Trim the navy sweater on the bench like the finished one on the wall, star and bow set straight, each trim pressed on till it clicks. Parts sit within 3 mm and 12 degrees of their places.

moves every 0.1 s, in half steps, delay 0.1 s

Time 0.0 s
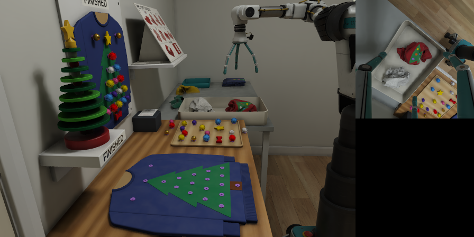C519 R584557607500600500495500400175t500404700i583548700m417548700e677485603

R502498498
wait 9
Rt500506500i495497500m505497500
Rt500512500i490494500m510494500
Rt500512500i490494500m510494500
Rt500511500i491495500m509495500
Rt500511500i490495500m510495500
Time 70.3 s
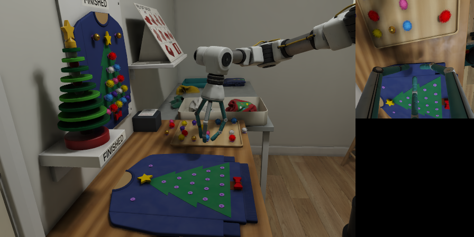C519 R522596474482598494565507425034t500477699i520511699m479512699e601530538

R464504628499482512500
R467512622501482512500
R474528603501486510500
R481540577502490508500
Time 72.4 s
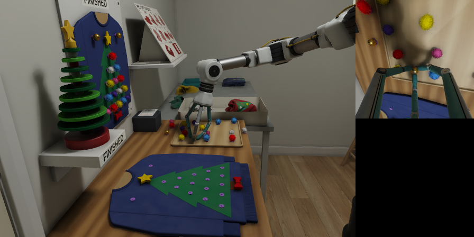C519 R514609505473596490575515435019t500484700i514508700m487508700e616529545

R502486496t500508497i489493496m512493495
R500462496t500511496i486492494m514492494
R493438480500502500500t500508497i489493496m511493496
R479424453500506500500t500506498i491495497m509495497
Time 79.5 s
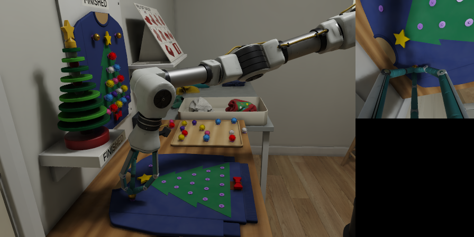C519 R464604404469595505532515406000t500494699i503502697m494502699e555528455

hold
R496524502t500510497i493497499m507497497
R496492504t500504499i499500501m502500499
R499470510500504496500t500497500i505504502m497503500
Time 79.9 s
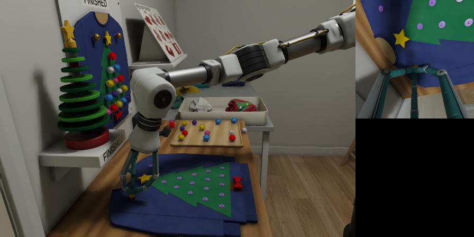C519 R464604404470595506532516406000t500494699i503501697m494502699e555528454

R507452522500508498500t500496500i506504502
R525448556500518500500t500491500i509505501m493505500
R543458589500526500500t500487500i512506501m489507500
R551476619500534500500t500488500i511506500m489506500
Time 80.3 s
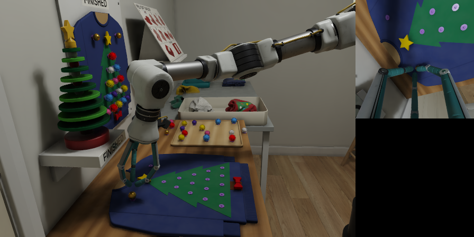C519 R465599407472596507528515405010t500489699i510506699m490505699e554526460

R556488630500538500500i506504500
R558494634500540500500
R558496634500540500500
R556498634500540498500
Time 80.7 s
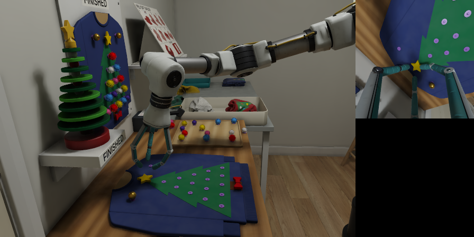C519 R473596428473595512508515401034t500477699i520512699m480511699e558528481

R554498633500540498500
R550498635500540498500
R544498639500540498500
R532496640500540500500
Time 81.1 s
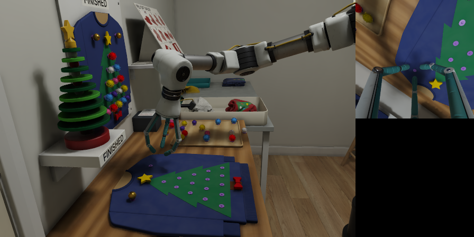C519 R483596454477596518483514402034t500477699i520512699m479511699e565530499

R522496642502540500500
R509498643502540500500
R499498644502540498500
R491498646500540500500
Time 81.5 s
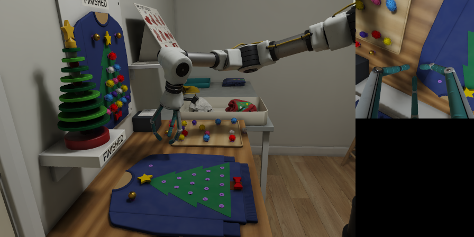C519 R486596478482596523462515409034t500477699i520512699m479511699e572530511

R489496646500540500500
R489496646500540500500
R487498646502540500500
R487504644502540500500
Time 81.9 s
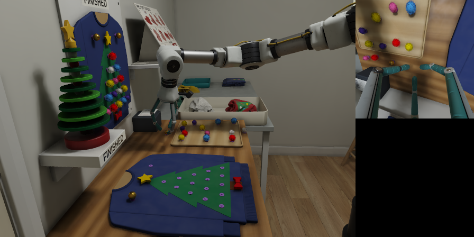C519 R485596503488596526442514420034t500477699i520512699m479511699e576528517

R488514640502538500500
R491530618502532502500
R495546588502524502500
R499552552502516502500
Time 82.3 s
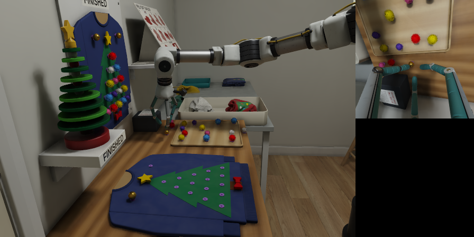C519 R483598523493596528428515432034t500477699i520512699m479511699e576526518

R500548526
R500532508
hold
hold
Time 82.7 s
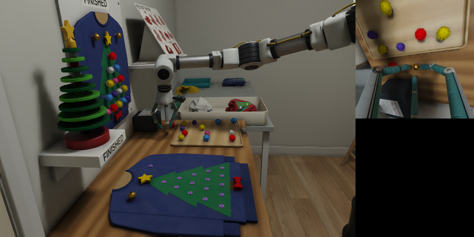C519 R482606530495596529423515438034t500477699i520512699m479511699e576528517

hold
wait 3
R504496496
hold
hold
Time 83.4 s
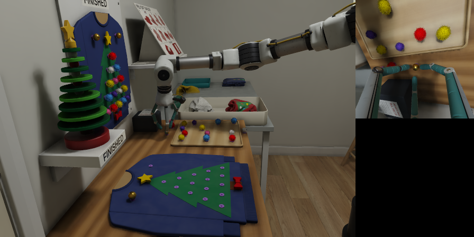C519 R482607530495596529423515438034t500477699i520512699m479511699e576528516

hold
R504508496t500502500i499499500m502499500
R506518496i497498499m503499499
R506522496t500506499i492495498m508496498
R506516496t500503501i497498501m503499501
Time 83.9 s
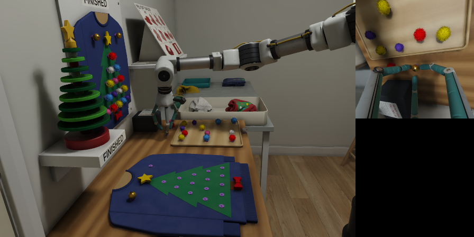C519 R483608530495596529423515438031t500478699i519511699m481511699e576529516

Rt500504500i499499501m502499501
Rt500504500i498499501m501499501
Rt500505500i496498500m504498500
Rt500504500i496498500
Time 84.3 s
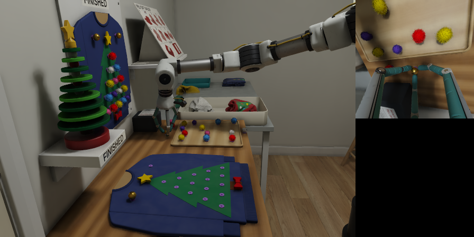C519 R483611530495596529423515438021t500484699i514508699m485509699e576530516

Rt500501500i499499500m501499500
Rt500504498i494496498m506496498
R500486498t500509497i489493496m511493496
R500464496t500511496i486492494m514491494
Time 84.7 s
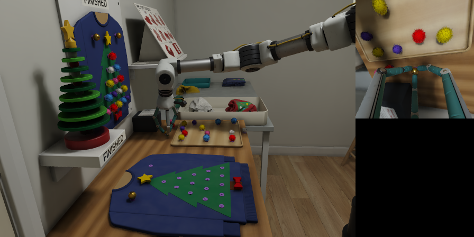C519 R483611530495596529423515438018t500485699i513507700m486509700e576530516

R499440484t500508497i489494495m512493495
R498420462500498500500t500506498i492495497m509495497
R494422432500496500500
R490438403500494498500
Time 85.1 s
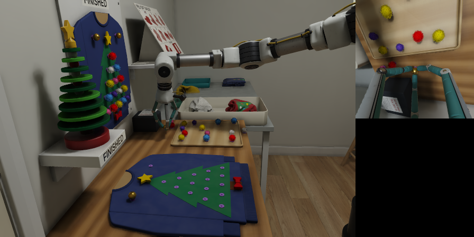C519 R483604528494596529423514437016t500486699i512507699m486508699e576527517

R485460381500492498500
R484480371500492498500
R482490367500492500500
R482494365500492500500
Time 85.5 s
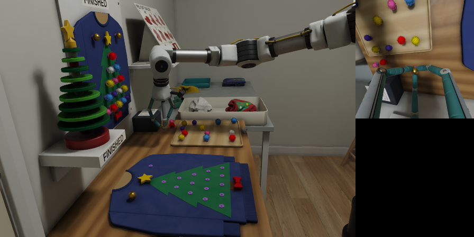C519 R480596508494596529426515434016t500486699i512507699m487508699e572525513

R482496363500492500500
R482498365500492500500
R482498365500492500500i491496496m509494496
R484498365500492500500
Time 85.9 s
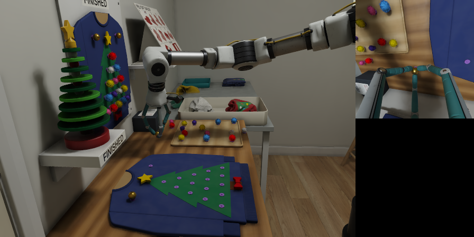C519 R476596486492596528430515431016t500486699i512507699m487508699e565526502

R484498365500492500500
R484500369500492500500
R485504379500492500500
R488508395
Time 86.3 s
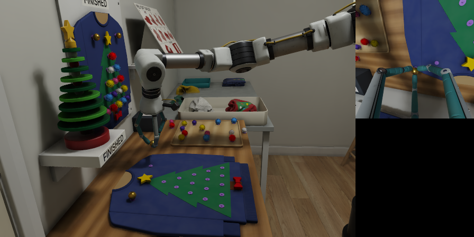C519 R473596464491596528433515428016t500486699i512507698m486508699e559525488

R491514419500496502500
R495520448
R498520470500498502500
R501514486
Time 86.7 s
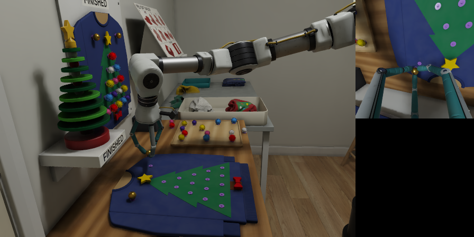C519 R471599452490596528434515426016t500486699i512507698m486508699e556525477

hold
hold
hold
hold
R504514498
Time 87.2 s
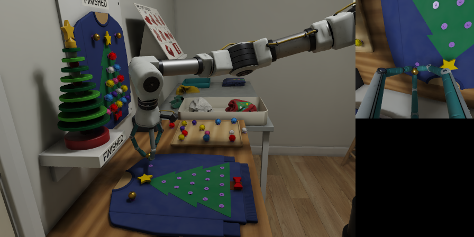C519 R471600451490596528435515426016t500486699i512507698m486508699e556526476

R506530500
R506536500
R506530498
R504518498
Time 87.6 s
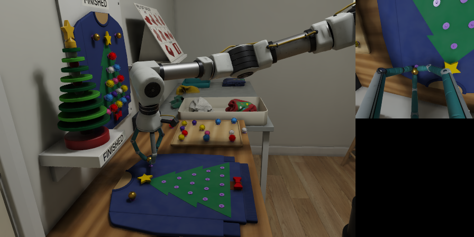C519 R472605451490596528435515426016t500486699i512507698m486508699e557528476

R502510498t500505499i494497499m507496498
R502504498t500502499i498499499m502499499
Rt500499500i501500500m499500500
Rt500499500i501501500m499501500
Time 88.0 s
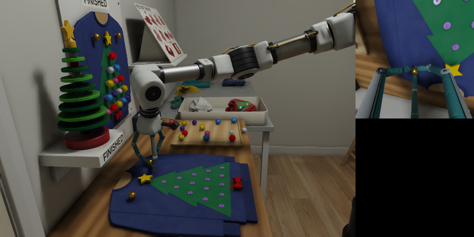C519 R472607451490596528435515426018t500485699i513508699m486508699e557529475

Rt500498500i501501500m499501500
Rt500498500i502501500m498501500
R502498498t500495500i505502500m496502500
Rt500495500i505503500
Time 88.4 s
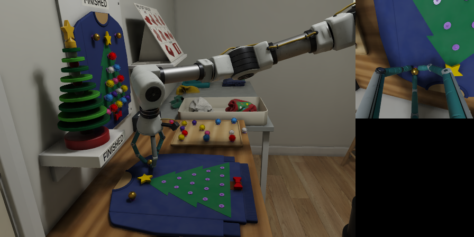C519 R472607451490596528435515426022t500483699i514508699m484509699e557529475

hold
Rt500498500
hold
Ri501500500
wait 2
R500478498
R500462498t500502500i499499500m502499500
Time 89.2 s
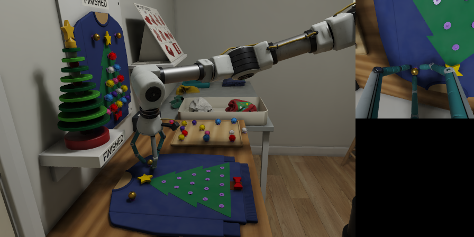C519 R472607451490596528435515426032t500477699i520511699m481511699e557529475

R500462498t500504500i497498500m504498500
hold
Rt500504500i497498500m504498500
Rt500504500i497498500m504498500
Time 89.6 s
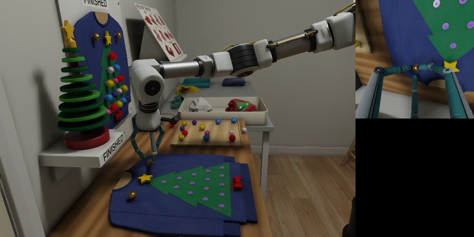C519 R472603451490596528435515426026t500481699i517510699m484509699e557527476

Ri497498500m504498500
R502496498t500504500i497498500m504498500
Rt500504500i497499500m504498500
Ri497499500m504498500
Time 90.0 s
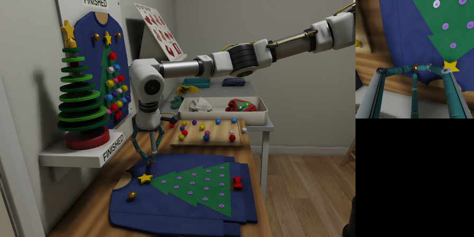C519 R472602451490596528435515426016t500486699i514507699m489507699e557527476

Rt500504500i497499500m504498500
Ri497498500m504498500
Rt500504500i497498500m504498500
Rt500504500i497498500m504497500
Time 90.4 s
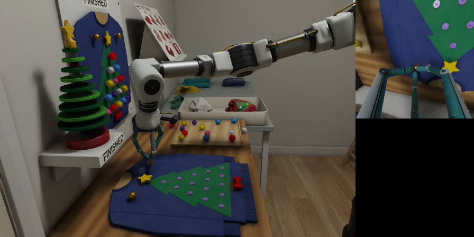C519 R472602451490596528435515426006t500491699i510506699m494504699e557527476

Ri497498500
Rt500504500i497498500
Rt500504500i497498500
R502498498t500504500i496498500
R502504498i496498500
R502510498t500505498i496498498m505496498
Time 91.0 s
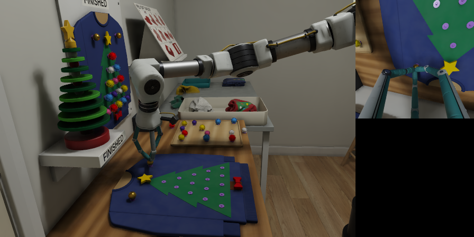C519 R472602451490596528435515426000t500494700i506504700m495503700e557527476

R502522498t500507497i494497497m508495497
R502532500
R502544502
R502556502t500509497i492496498m511493495
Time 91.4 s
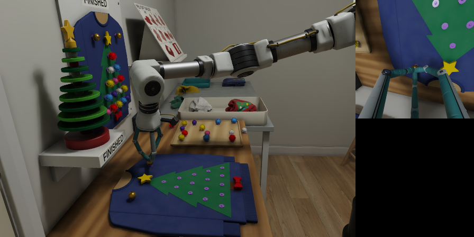C519 R472603450489596528435514426000t500494700i504502698m495503700e557528475

R502558504t500510497
hold
hold
hold
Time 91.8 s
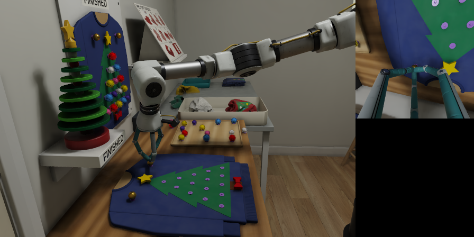C519 R471604450488595528435514426000t500493699i504500697m495501699e556528474

R502524506
R502494506498500496500t500507498i496500500m507497497
R505470512498498496500t500500499i502503502m500501499
R511454523496496500500t500497500i504504502m497503500e509496549
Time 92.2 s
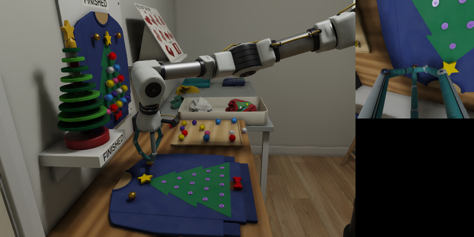C519 R472604450489595528435515426000t500493699i504501697m495502699e556527474

R529448552494488502500t500491500i508506501m491505500
R545456581490482503500t500487501i512507501m488507501
R558474610488476503500t500484500i514508500m486508500
R563486622486472505500i510505500
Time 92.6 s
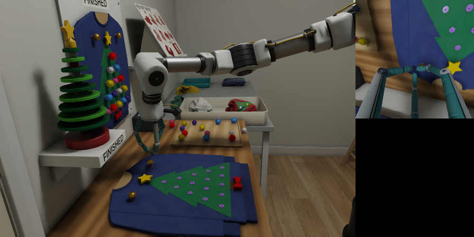C519 R473598455489596526438513423013t500487699i511506699m489506699e560528487

R565492626486470505500t500495500i505503500m495503500
R567494626486470503500
R565496626486470503500
R565496626486472503500
